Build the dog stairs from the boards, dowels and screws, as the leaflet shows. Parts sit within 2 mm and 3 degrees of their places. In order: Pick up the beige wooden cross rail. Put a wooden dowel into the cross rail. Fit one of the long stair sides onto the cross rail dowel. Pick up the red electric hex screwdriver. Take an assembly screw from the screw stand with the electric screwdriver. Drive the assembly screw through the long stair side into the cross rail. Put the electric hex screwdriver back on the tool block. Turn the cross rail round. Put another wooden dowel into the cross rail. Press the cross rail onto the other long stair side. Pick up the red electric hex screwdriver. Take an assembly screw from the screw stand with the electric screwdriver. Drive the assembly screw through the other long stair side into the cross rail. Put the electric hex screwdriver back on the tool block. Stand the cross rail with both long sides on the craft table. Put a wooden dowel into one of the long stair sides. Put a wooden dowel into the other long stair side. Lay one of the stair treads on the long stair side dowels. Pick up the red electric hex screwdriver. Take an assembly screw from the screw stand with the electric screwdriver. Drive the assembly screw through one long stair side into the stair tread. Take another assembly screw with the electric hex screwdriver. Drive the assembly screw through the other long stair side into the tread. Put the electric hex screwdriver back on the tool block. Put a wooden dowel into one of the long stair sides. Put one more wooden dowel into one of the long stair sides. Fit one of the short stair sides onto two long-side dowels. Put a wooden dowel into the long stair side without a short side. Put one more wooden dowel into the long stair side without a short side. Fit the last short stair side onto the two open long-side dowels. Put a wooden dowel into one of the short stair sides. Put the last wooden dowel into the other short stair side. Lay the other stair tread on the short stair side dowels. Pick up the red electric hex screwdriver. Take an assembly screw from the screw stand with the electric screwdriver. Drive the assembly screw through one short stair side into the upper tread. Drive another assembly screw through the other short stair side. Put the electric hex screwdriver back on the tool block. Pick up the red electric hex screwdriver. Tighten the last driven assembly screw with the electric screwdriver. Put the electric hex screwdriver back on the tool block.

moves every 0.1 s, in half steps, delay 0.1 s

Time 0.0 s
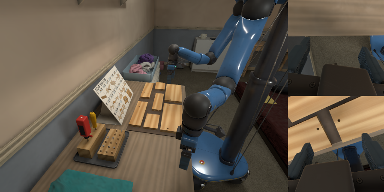C531 R553621506500600500539500592094e627583525 L540621339500600500539500592094e592578398

hold
R492498515498496501500 L487500511498500501500
R480496536496492500500 L465502528496500502500
R471496556498486505500 L445504546495500504500
R468500567503480512500 L435504558495500504500
R473502568505476515500 L432504566495500504500
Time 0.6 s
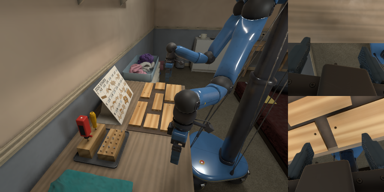C531 R547620517496600499529502596094e626583529 L529622348498600497539504592094e589578403

R477500562507474519500 L434502567496502506500
R478500561510474520500 L438502570497502508500
R476498569507476519500 L441502571497500508500
R477500564506478517500 L442502574497500508500
R480500552505482515500 L444502578497502508500
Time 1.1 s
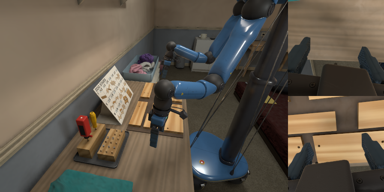C531 R541620533480598502508500600094e629584533 L513622365492599494539509592094e585579410

R487500533504488509500 L448502581497502508500
L452502581497500508500
L459502573499500507500
R502498499 L469500559501502506500
L481500538
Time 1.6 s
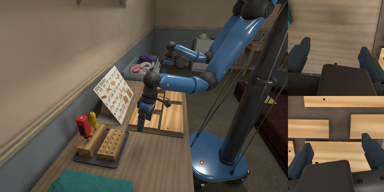C531 R539620539475597503500497600094e630585536 L500623388485598491539514591094e582580420

L493500517501500502500
L499498503501500502500
hold
hold
hold
hold
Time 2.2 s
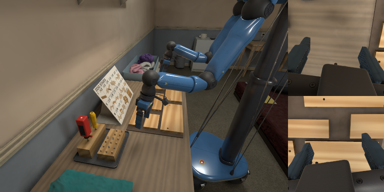C531 R539620539475597503501497600094e630585536 L499623390484598492539514591094e582581421

B500505500
L500500500 B501512501
B502520502
B503527502
B504534502
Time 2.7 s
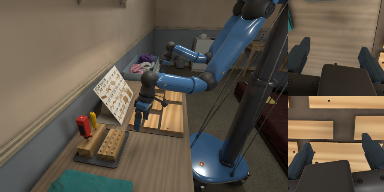C531 R536620533475597502500498600094e628585531 L496622385484598491539514591094e580581416

B505540503
B505546504
B505550504
B505553504
B505556504
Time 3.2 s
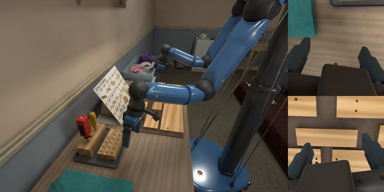C531 R523620510475597502499497600094e616585511 L485623361484598491538514591094e569581395

B506558504
B506558504
B506557504
B506556504
B506553504
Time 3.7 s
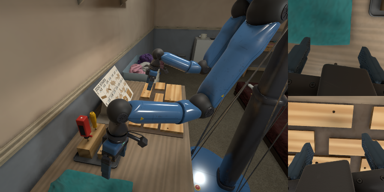C531 R507620479475597502497497600094e601585482 L472623329484598491536514592094e556581366

B505549504
B504544503
B504539503
B503533502
B502525502
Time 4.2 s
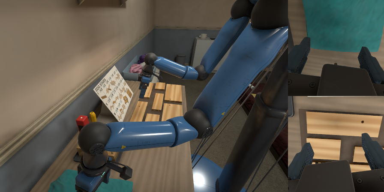C531 R495620455475597502496497600094e588585458 L462623305484598491535514593094e545581341

R502500504 B502518501
B502510501
hold
hold
hold
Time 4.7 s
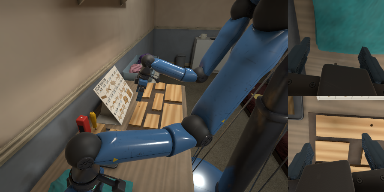C531 R492620449475597502496497600094e584585450 L459623298485598491535514593094e541581333

hold
hold
hold
hold
hold
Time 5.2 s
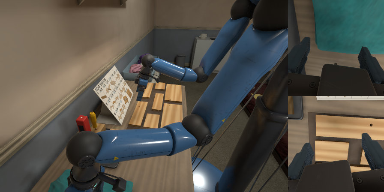C531 R492620449475597502496497600094e584585451 L459623298484598491535514593094e541581333

hold
R501502502 L501500502
R500512500e500514500 L500512500e500514500
R500530500e500532500 L500530500e500532500
R499544498e502542499 L500544500e500542500
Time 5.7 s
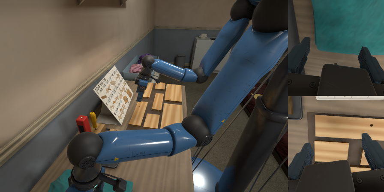C531 R492623449475597501496497600094e584586451 L459625299484598491535514593094e541582333

R499550498e503542501 L499552498e503542501
R500546500e502542499 L500548500e502542499
R501542502e500542500 L503540501e500542500
R503540501e500542500 L503540501e500542500
R502534499e500540500 L500536500e500540500
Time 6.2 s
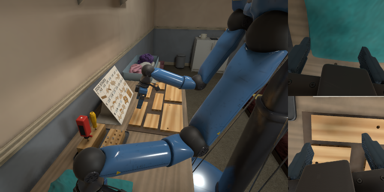C531 R492636449475597502496497600094e584598451 L459638299484598491535514593094e541593334

R500520500e497532499 L500520500e497532499
hold
hold
hold
hold
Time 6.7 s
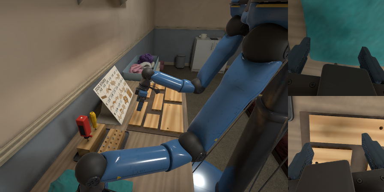C531 R492639449475597502496497600094e584604451 L459642299484598491535514593094e541600333

hold
R508504516504490498486 L501502530504494500500
R516506532506478495500 L503504565511488499500
R523508544508472494500 L505504589515486499500
R527508551510468493500 L506504601515484499500
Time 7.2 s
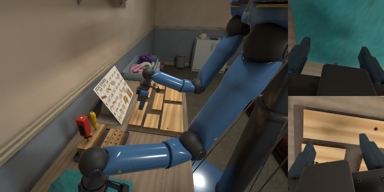C531 R494640454477597502485494599080e585604452 L459643308485599495529509595094e542600336

R530510552509466491500 L506504606515484499500
R531510552507466492500 L505504604517484498500
R532508549507466492500 L505504604518482500500
R533508546507466492500 L507504603518482500500
R535508545506466490500 L507504603518484500500
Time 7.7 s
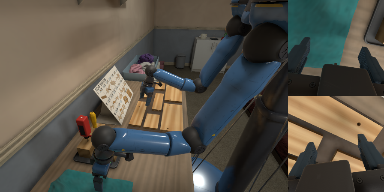C531 R503643468483599503453489588080e589606456 L461644337485599508513494599094e546604344

R535508545505464491500 L508504605517484498500
R534508544505464491500 L508502605517484498500
R538508542505466491500 L509502602516482501500
R539506539503466492500 L509502602516482501500
R538506537503464492500 L510500599515484499500
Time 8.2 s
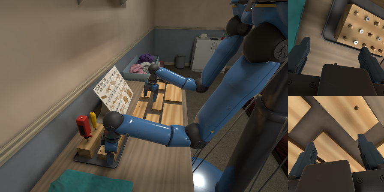C531 R513645480490600503426491567080e593607459 L463645365483596520497479598094e551606351

R538506537503464492500 L509500584513486500500
R540506536501464493500 L507500565512488501500
R541506536499466494500 L505500538
R542508533499466494500
R541514529499466494500
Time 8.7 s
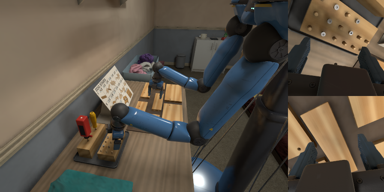C531 R523647490496600501408496538080e597608461 L465645383480594527487471595094e554607355

R535524523499470494500
R523540516500482496500
R511548508501492497500
R504532503
hold
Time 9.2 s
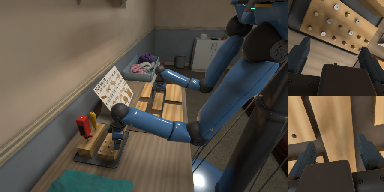C531 R530656495500600500402500520080e601609461 L465645383480594527487470595094e554607355

hold
hold
hold
R496518497
R492534497
R492538497500498500500
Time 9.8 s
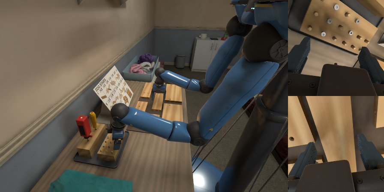C531 R529660494500600500402500520080e601609461 L465645383480594527487470595094e554607355

R495532498
R497528499
R500524500
R502514499
hold
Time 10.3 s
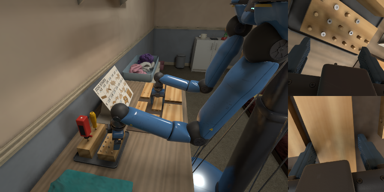C531 R528667494500600500402500519080e601609461 L465645383480594527487470595094e554607355

hold
R500500500500500500460
R500500500500500500460
R500498500500500500460
hold
R500500500498500501460
R500500500500500500490
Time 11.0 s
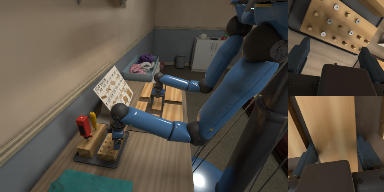C531 R529667494500600500402500519072e601609461 L465645383480594527487470595094e554607355

R500500500500500500490
R500500500498500501490
hold
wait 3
R500474500 L496496502496506506460
R500448500 L495494504491512513460
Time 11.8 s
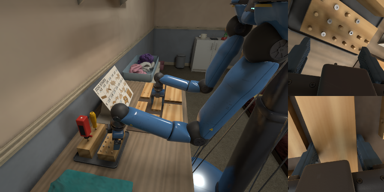C531 R529667494500600500402500519072e601609461 L465645383480594527488471595094e554607355

R498440496495504507500 L495492504489516519460
R497442493487506515500 L495490504486518522500
R495448489481508520500 L495488504486520522500
R492456488477510522500 L495488504486520522460
R489462487475510523500 L495486504484518521460
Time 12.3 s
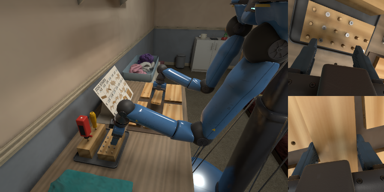C531 R527652492488599489404491525072e603610461 L463642384466592520509482598062e558608356

R488464488475510521500 L496486506484518521465
R489464490475510521500 L498498505485518520500
R489464492473510522500 L497510504486516518500
R488466494473508522500 L498528501492510511500
R488468494472508520500 L500540500495506504500
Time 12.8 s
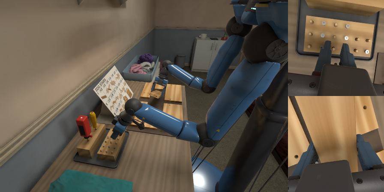C531 R524642489466588467410479538072e606610462 L462642385453587514526499596020e564610356

R488470497471508518500 L500528500
R488470499471508518500
R487470502470508517500
R489470501470508517500
R491472504470508517500
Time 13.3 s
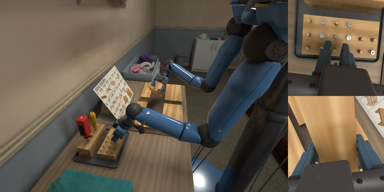C531 R521634489449569448417477551072e607610464 L462647385452587514528500596020e566610356

R490472507469508515500
R488472508469506515500
R489474510469506515500
R491476513468506516500
R492478515468506516500
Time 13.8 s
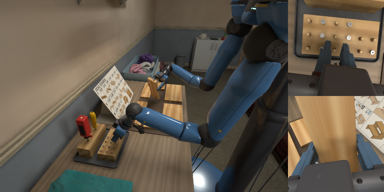C531 R518627491437543435424482562072e607609468 L462647385452587514528500596020e566610356

R492478515468506513500
R492480515468506513500
R492480520468506513500
R492484520468506513500
R493502517471504509500
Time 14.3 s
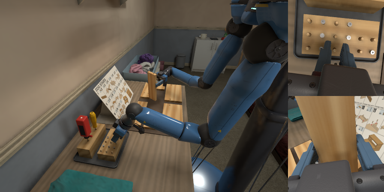C531 R515621496430513430429494570072e605608473 L462647385452587514528500596020e566610356

R494520514477504507500
R495530509
R499536503
R502530499500500500500
R502520499
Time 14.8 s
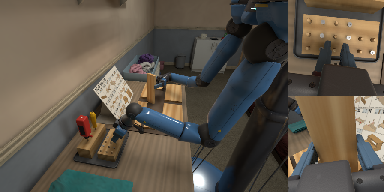C531 R514628498428500431431500572072e602606477 L462647385452587514528500596020e566610356

R500510500
hold
hold
hold
L499518503
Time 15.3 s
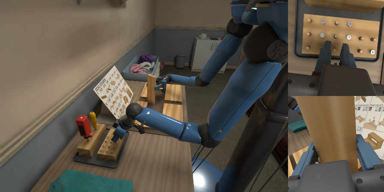C531 R514630498428500431431500572072e602606478 L462647385452587514528500596020e566610356

L499534503
L501536502501500502500
L500526500
L500514500
hold
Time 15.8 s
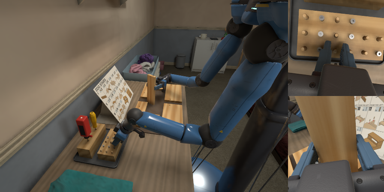C531 R514630498428500431431500572072e602606478 L462654385452586514528500596020e567610355

hold
L500500500500500500480
hold
hold
hold
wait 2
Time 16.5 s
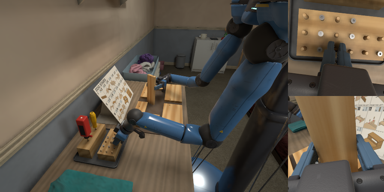C531 R514630498428500431431500572072e602606478 L462654385451586514528500596007e567610355

hold
hold
L499476503
L498454505
L498450523499506498500
L497458546499512498500
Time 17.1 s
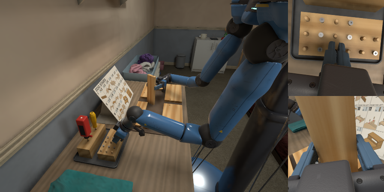C531 R514630498428500431431500572072e602606478 L462648386452586514528500596006e565610356

L495462573501520497500
L498464597502528499500
L502464606500530500500
L508464605501530497500
L514462604501530497500
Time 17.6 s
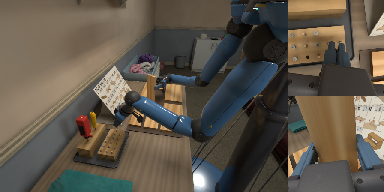C531 R514630498428500431431500572072e602606478 L462638410457587524549500587006e556607364

L519462604502530499500
L524462601502530499500
L528460600500530500500
L533460597500530500500
L537458595502530499500
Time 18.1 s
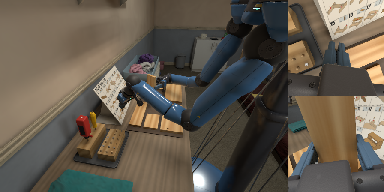C531 R514630498428500431431500572072e602606478 L469627438466587536572499570006e550602375

L542458593502530499500
L545458589500528500500
L550456587500528500500
L554456585502528499500
L559456582502530499500
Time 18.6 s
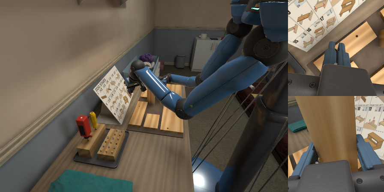C531 R514630498428500431431500572072e602606478 L481615463477587544588499547006e547596387

L563454581500530500500
L566454577500528500500
L569456574500528500500
L571454570501530502500
L574454567501530502500
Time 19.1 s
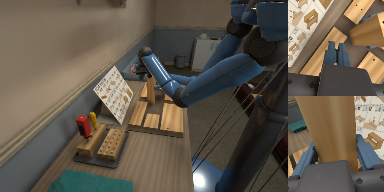C531 R514630498428500431431500572072e602606478 L498604482489587548597499524006e547590398

L576454561502528499500
L572460554502526499500
L551490538500518500500
L530518521500510500500
L512520507
